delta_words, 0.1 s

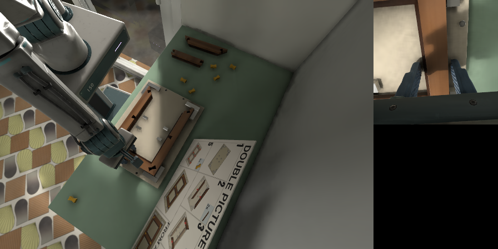R -207 655 121, 0 100 0, -48 0 -87, 43. Base. Camera 1522, -1 94 33, 100 1 0

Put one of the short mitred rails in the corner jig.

R right 0 tipaway 0 close 1 B500500500
